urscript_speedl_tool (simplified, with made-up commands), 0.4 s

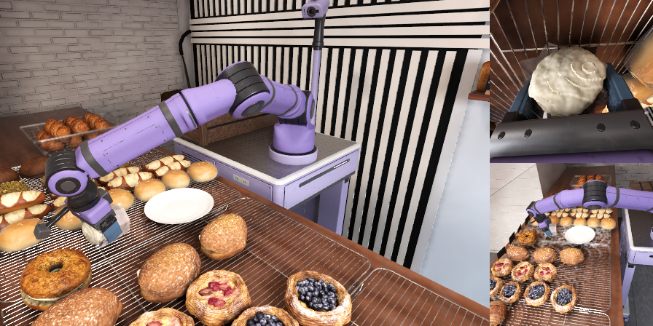R -355 434 621, 5 94 34, -84 -14 52, 72. Camera 1400, 0 39 92, 100 1 0

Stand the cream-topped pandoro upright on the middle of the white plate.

speedl(in_tool([-0.044, 0.012, -0.091, 0.00, 0.00, 0.00]), a=5)
rq_move(61)
